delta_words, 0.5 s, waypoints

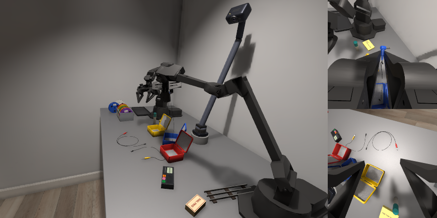R -113 217 904, -18 81 -56, -80 22 56, 66. L 45 145 857, 25 59 77, 97 -19 -17, 5. Camera 408, 2 27 96, 100 -7 0

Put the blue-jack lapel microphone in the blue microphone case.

R right 1 up 1 near 1 tipright 1 L away 6 tipaway 0 close 5
